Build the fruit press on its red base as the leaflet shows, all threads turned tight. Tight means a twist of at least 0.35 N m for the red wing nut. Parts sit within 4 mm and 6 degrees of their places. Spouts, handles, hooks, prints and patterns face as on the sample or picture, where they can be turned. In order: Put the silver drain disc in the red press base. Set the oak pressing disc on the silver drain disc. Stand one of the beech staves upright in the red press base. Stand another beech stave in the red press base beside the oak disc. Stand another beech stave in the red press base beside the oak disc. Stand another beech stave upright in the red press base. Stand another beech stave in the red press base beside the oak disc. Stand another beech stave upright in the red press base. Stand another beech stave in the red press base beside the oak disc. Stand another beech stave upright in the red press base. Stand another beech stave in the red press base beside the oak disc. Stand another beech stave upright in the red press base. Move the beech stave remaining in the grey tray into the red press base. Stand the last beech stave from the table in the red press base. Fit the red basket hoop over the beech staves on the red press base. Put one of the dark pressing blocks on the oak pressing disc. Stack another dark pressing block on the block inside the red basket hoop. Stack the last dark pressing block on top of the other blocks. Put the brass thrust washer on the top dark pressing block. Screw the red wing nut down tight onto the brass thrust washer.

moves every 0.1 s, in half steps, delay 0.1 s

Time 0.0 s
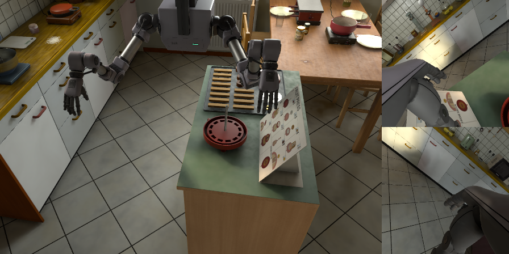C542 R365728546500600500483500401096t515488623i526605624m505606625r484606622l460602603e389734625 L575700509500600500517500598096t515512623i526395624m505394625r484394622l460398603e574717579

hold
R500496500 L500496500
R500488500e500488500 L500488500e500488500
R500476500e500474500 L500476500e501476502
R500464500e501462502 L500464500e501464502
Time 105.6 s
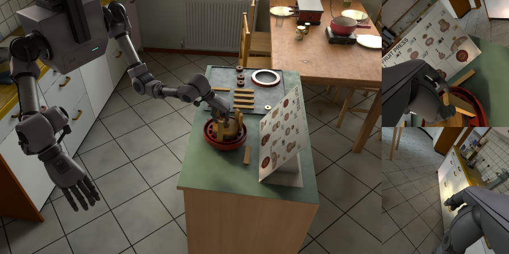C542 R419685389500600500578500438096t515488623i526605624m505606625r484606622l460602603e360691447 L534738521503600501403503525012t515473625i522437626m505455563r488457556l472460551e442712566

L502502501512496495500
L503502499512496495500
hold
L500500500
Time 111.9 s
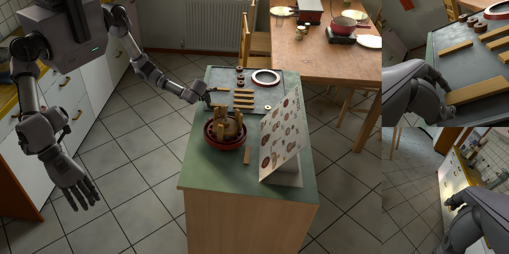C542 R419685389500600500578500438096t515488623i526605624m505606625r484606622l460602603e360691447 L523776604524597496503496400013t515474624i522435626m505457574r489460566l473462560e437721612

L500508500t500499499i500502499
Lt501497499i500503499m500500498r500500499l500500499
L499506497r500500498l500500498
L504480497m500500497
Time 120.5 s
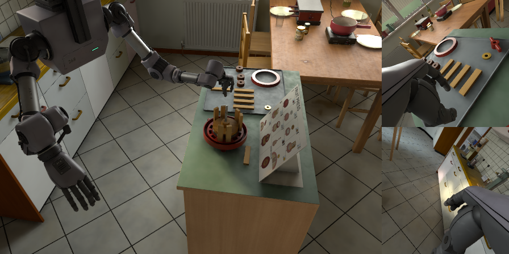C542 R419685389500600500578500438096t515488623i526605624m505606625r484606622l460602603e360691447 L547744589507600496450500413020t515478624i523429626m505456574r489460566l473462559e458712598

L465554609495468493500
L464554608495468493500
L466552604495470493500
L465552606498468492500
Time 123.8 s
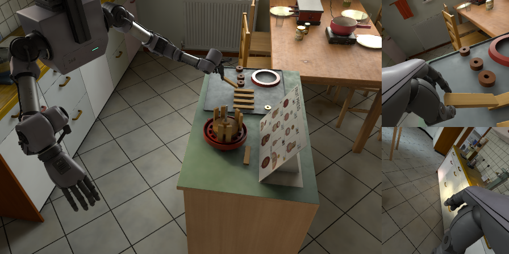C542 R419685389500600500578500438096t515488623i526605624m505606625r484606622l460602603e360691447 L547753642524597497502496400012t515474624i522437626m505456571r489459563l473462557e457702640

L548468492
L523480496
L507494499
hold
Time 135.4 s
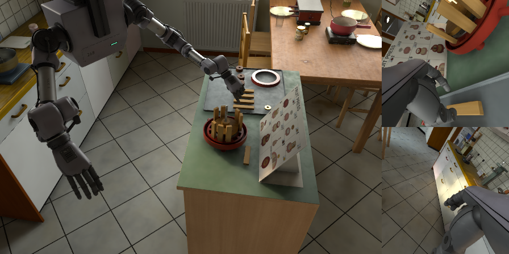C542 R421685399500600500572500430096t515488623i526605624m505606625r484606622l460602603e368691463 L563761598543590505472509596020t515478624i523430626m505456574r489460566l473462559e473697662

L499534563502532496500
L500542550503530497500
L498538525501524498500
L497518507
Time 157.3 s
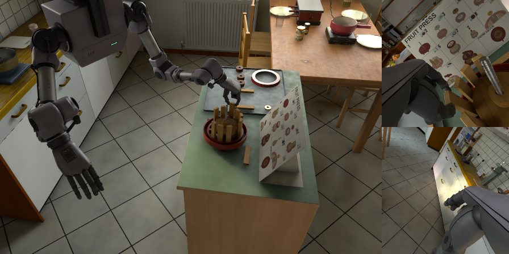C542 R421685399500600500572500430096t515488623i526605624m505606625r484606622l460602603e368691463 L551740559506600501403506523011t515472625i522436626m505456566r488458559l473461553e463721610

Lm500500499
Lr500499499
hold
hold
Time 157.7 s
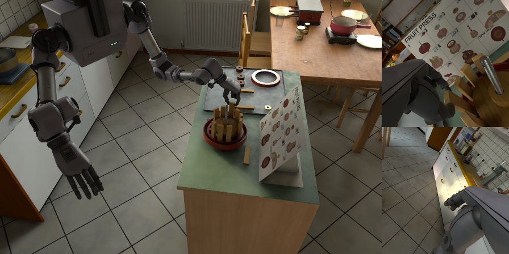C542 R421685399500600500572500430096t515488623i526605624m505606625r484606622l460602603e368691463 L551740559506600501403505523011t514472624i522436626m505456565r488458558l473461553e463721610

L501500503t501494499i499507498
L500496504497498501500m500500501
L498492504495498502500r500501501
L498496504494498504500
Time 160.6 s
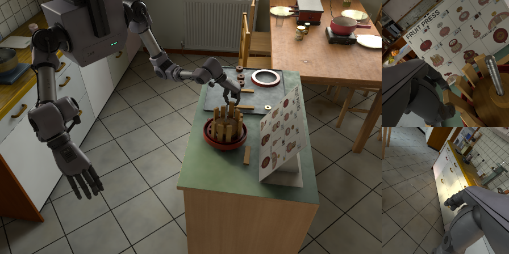C542 R421685399500600500572500430096t515488623i526605624m505606625r484606622l460602603e368691463 L551741560504600497402505519011t514473624i522437625m505456565r488458558l473461553e463720613

hold
L502498501t501493499i499506499
L502494501m500500501r500501501
L501492498501500503500
L498492495t502494499
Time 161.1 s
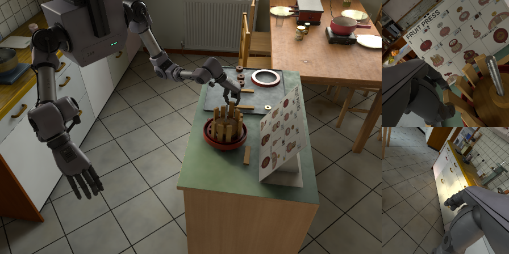C542 R421685399500600500572500430096t515488623i526605624m505606625r484606622l460602603e368691463 L551740560504600497402505519011t514472624i522436626m505456565r488458558l473461553e464720613

L498498495501502503500
L499506497501502503500
L501510498
L501510498
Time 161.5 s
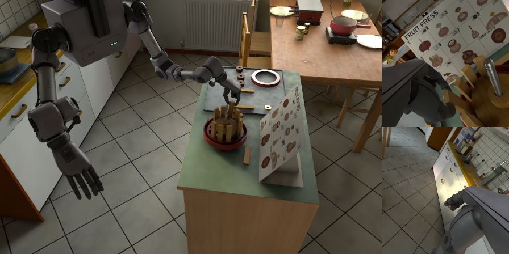C542 R421685399500600500572500430096t515488623i526605624m505606625r484606622l460602603e368691463 L551740559502600498402502520012t515473625i522436626m505456566r488459558l473461553e465720611

L498510499
L498510499
L498510499
L499510497
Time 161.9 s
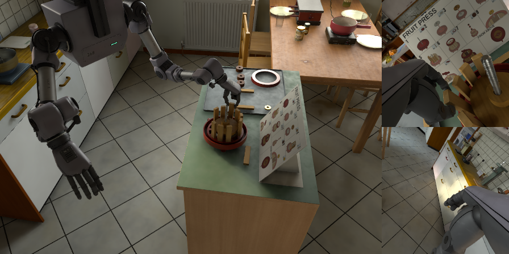C542 R421685399500600500572500430096t515488623i526605624m505606625r484606622l460602603e368691463 L551742559502600497402502520012t515473625i522436626m505456566r488459558l473461553e464720611

L499510497
L499510497
L499508497
hold
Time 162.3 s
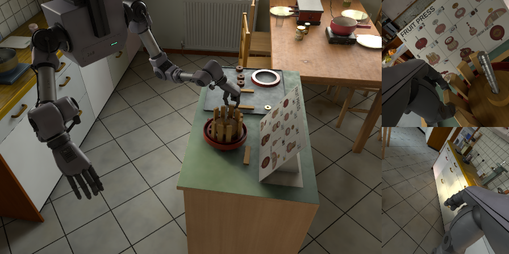C542 R421685399500600500572500430096t515488623i526605624m505606625r484606622l460602603e368691463 L551744558502600498402502520012t515473625i522436626m505456566r488459558l473461553e463721611

hold
hold
L500502500t500497499i500503499
Lt500499500i500501500
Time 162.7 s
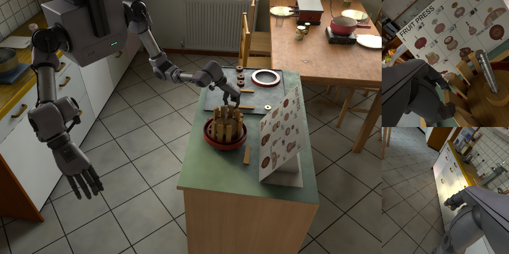C542 R421685399500600500572500430096t515488623i526605624m505606625r484606622l460602603e368691463 L551745558502600497402502520012t515473625i522436626m505456566r488459558l473461553e463721610

Lt500501500i500499500
Li500499500
Lt500501500i500499500
L500498500t500501500i500499500
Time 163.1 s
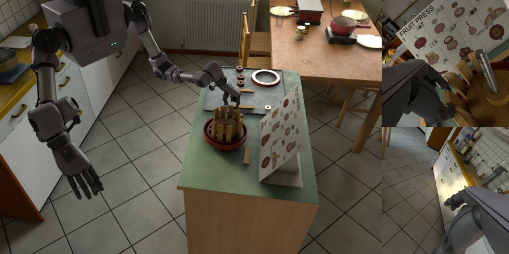C542 R421685399500600500572500430096t515488623i526605624m505606625r484606622l460602603e368691463 L551745558502600497402502520014t514474625i522435626m505456566r488459558l473461553e463721610

L500480500t500505500i500495500
L503462503500502500500t501505500i501494500m500501504r500501504l500501503
L524466515503514499500t501504500m500500506r500501505l500501505
L546486530508528497500t500500499i500498499m500500506r500501506
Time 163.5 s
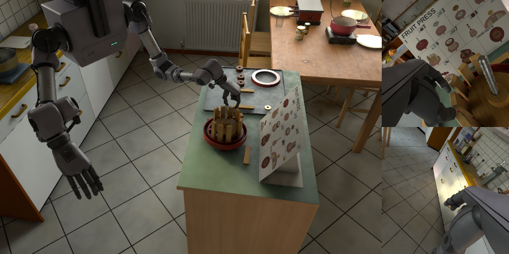C542 R421685399500600500572500430096t515488623i526605624m505606625r484606622l460602603e368691463 L551741558502600497402502521019t514478625i522431626m505456566r488459559l473461553e464720611

L569502547510542496500m500500505l500501504
L581512560511552494500t500499500r500500503
L584516573510554491500
L580524582511556489500
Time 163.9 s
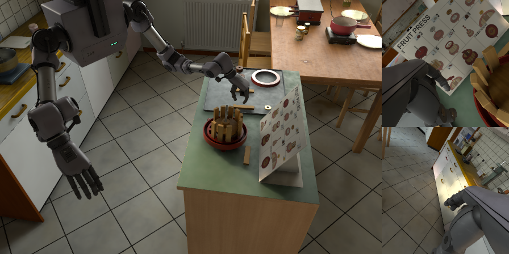C542 R421685399500600500572500430096t515488623i526605624m505606625r484606622l460602603e368691463 L564740567505600504412502547020t515478624i523429625m505456574r489460565l473463559e477713624

L567532594510554487500
L547536600508550486500
L520544611508550486500
L499548610507548483500
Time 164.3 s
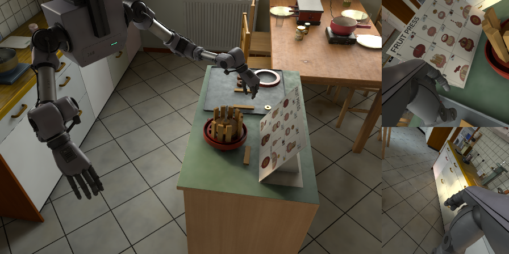C542 R421685399500600500572500430096t515488623i526605624m505606625r484606622l460602603e368691463 L578746586515599507437504578020t515478625i523429625m505456574r489460566l473463559e486701642

L478552612505546483500
L468550606505542483500
L463550602504538484500
L462550599503536484500
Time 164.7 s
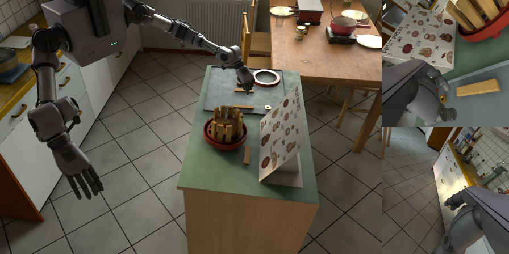C542 R421685399500600500572500430096t515488623i526605624m505606625r484606622l460602603e368691463 L576757610530595505467506594020t515478625i523429625m505456574r489460566l473463559e485687662

L467546597500532485500
L470546596500530485500
L476540581499526487500
L483532560498520488500
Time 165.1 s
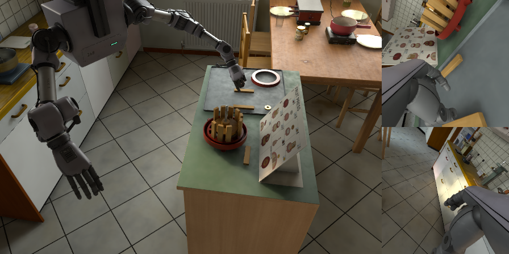C542 R421685399500600500572500430096t515488623i526605624m505606625r484606622l460602603e368691463 L569767631542591498492507599020t515478625i523429625m505456574r489460566l473463559e485677670

L490518533499512493500
L495508511
hold
hold
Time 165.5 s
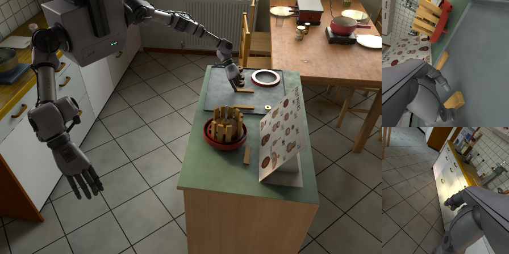C542 R421685399500600500572500430096t515488623i526605624m505606625r484606622l460602603e368691463 L567771639546588493501508600020t515478625i523429625m505456574r489460566l473463559e485679669

hold
L500502500t500499500
L500516500t500496500i500503500
L499528497t500495500i499504500
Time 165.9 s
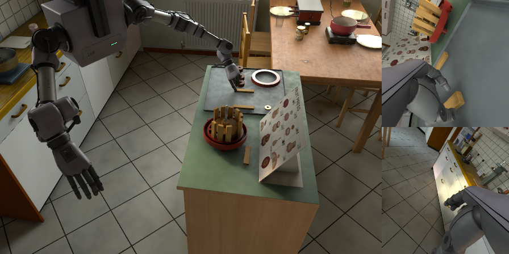C542 R421685399500600500572500430096t515488623i526605624m505606625r484606622l460602603e368691463 L567771639546588493501508600020t515478625i523429625m505456574r489460566l473463559e485679668

L499524497t500495500
L500512500t500495500i500504500
L500508500t500495500i500504500
L498510499t500495500
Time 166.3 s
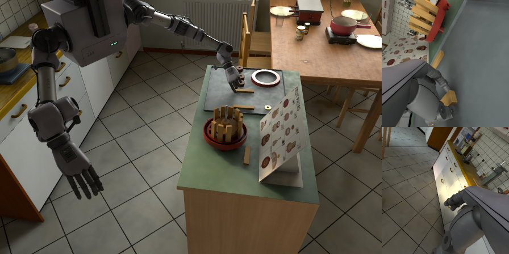C542 R421685399500600500572500430096t515488623i526605624m505606625r484606622l460602603e368691463 L567775639546588492501508600013t515472625i522433625m505456574r489460566l473463559e484684665

L499512502t501499499i500502500
L499508502t501496499i500502500m500500499r500500499
L504484502m500500498r500500498l500499499
L513454501i500503499m500500497r500500497l500499498
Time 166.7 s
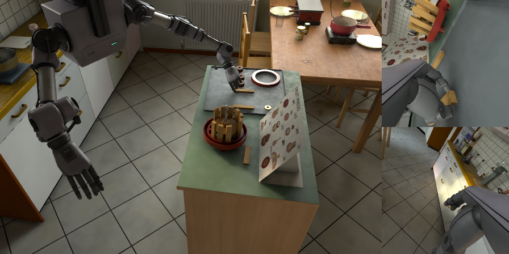C542 R421685399500600500572500430096t515488623i526605624m505606625r484606622l460602603e368691463 L567775638546588492502508600012t514472624i522434626m505456574r489460566l473463559e485684665

L530426495
L544416493
L559424490
L572434489
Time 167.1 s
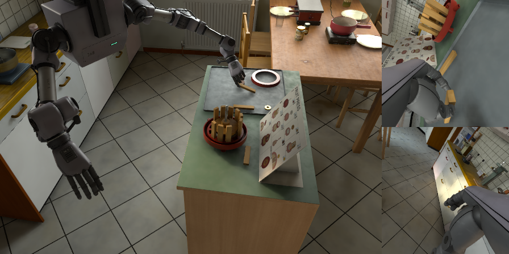C542 R421685399500600500572500430096t515488623i526605624m505606625r484606622l460602603e368691463 L572763638546588493501507600011t515471625i522434625m505456571r489460563l473462557e488674669

L574454490
L571470491
L565478491
L554474490
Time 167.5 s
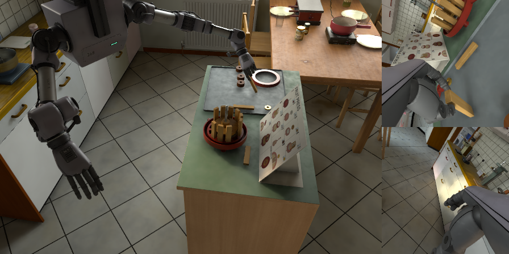C542 R421685399500600500572500430096t515488623i526605624m505606625r484606622l460602603e368691463 L588752636546589492502508600011t515471625i522434625m505456571r489460563l473462557e495677658

L540472493
L520484498
L507496499
hold
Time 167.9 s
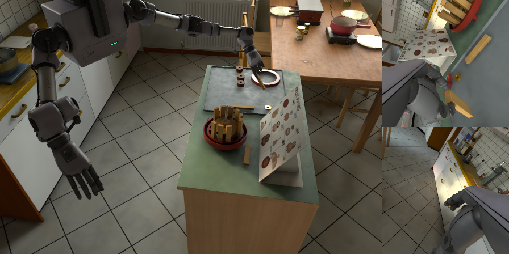C542 R421685399500600500572500430096t515488623i526605624m505606625r484606622l460602603e368691463 L596747634546589492502508600011t515471625i522434625m505456571r489460563l473462557e504676646

hold
L500482478501498503500t500495499i500504499m500500499r500500499l500500499
L498460449501498507500t500494499i500505499m500500498r500499498l500500498
L490444422500498511500i499506499m500500497
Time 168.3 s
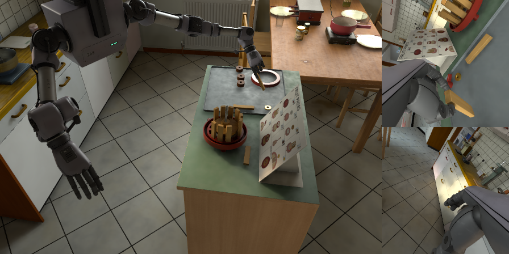C542 R421685399500600500572500430096t515488623i526605624m505606625r484606622l460602603e368691463 L596746633545589493501507600011t515471625i522434625m505456571r489460563l473462557e503677648

L482432403499496513500m500500497r500499498l500499498
L468428395500496515500r500500498l500499498
L458430393500496515500t501494498m500500498r500500498
L449434396500496515500
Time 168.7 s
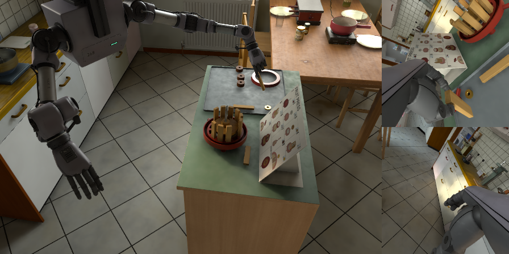C542 R421685399500600500572500430096t515488623i526605624m505606625r484606622l460602603e368691463 L592732614537593495498506600010t514471625i522434626m505456567r488459560l473461554e498676656

L443440400498496514500t502493498i500507498r500499499l500500499
L434444400499496513500t502492498i500508498m500499498r500499498
L427450400499494513500t502490498i499510497l500499498
L421454404498494514500t502489497i499511497m500499498r500499498
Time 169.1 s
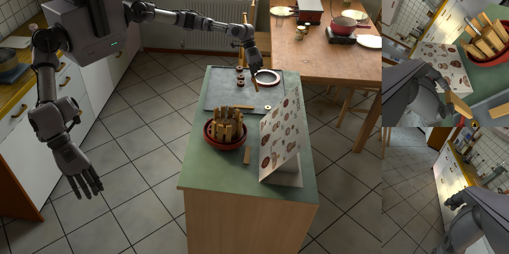C542 R421685399500600500572500430096t515488623i526605624m505606625r484606622l460602603e368691463 L580720593528596497494505600010t514470624i522434625m505456566r488458558l473461553e497674659

L417460404498494514500t502488497i499512497m500500498
L411468408499494513500t502487496i499512496l500500499
L409476412500492511500m500500499r500500499
L409482413498492510500i499512496
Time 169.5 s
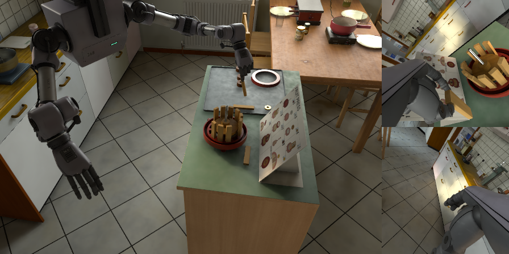C542 R421685399500600500572500430096t515488623i526605624m505606625r484606622l460602603e368691463 L561711573519598498489504599010t513470624i522435626m505455563r488457557l472460551e496682654

L403492411497492512500t503488497
L402506415500492511500
L404520418500492511500
L408542420499492508500
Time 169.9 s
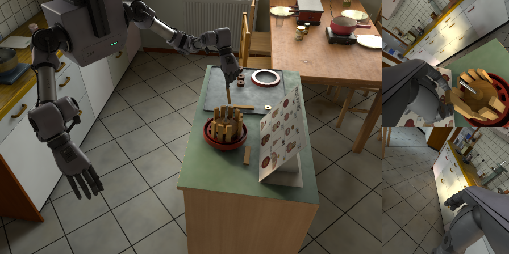C542 R421685399500600500572500430096t515488623i526605624m505606625r484606622l460602603e368691463 L541709555512599498482504598010t513470624i522435625m505455563r488457556l472460551e489701635

L421564430499492508500
L444590443501492509500
L469604461501490507500t503489497i499510497
L490596478500492504500t503494498i499507498
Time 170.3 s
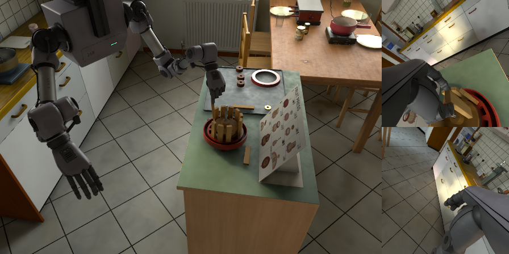C542 R420685399500600500572500430096t515488623i526605624m505606625r484606622l460602603e368691463 L525722540506600497476504597010t513470624i522435625m505455563r488457556l472460551e468719609

L503572493499494502500t503492498i499508498
L507538499t503490498i499509498
Lt502489497i499510497
L500500500t501493499i499507498
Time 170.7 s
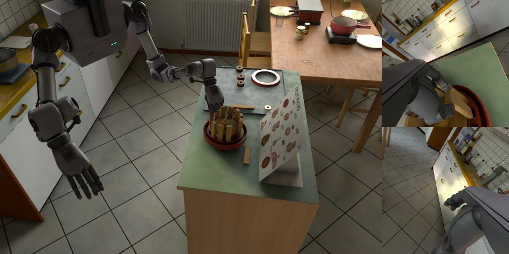C542 R421685399500600500572500430096t515488623i526605624m505606625r484606622l460602603e368691463 L524738537503600498471503596010t514470624i522435625m505455563r488457556l472460551e459722606

Lt501495499i499506498m500500501r500500501l500500501
Lm500500502r500501502
Ll500500502
L498502499
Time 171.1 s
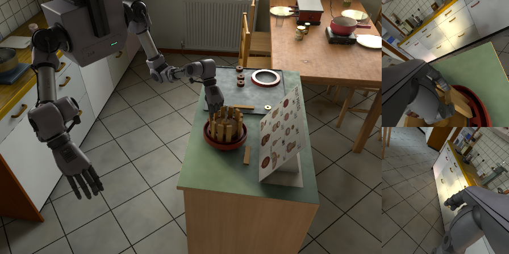C542 R421685399500600500572500430096t515488623i526605624m505606625r484606622l460602603e368691463 L524738537503600498471503596011t514471624i522435625m505455564r488458557l472460552e459722606

L492504499497496501500
L492504499
L496502500
hold
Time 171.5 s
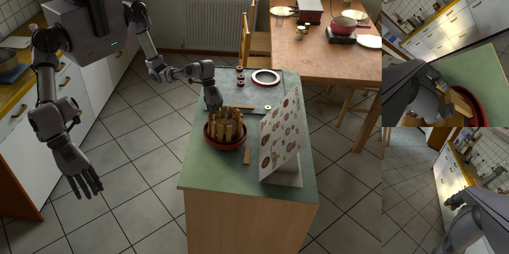C542 R421685399500600500572500430096t515488623i526605624m505606625r484606622l460602603e368691463 L522738537503600497470504595011t514471624i522435625m505455565r488458558l472460553e457722607

hold
hold
L500502500
L498506499
L498510499
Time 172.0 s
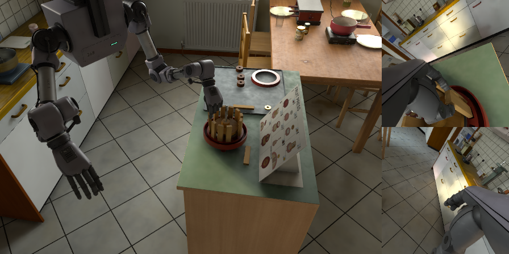C542 R421685399500600500572500430096t515488623i526605624m505606625r484606622l460602603e368691463 L522739537503600497470504595011t514471624i522435625m505455565r488458558l472460553e457722607

L500510500
L502510501
L502510501
L504508502
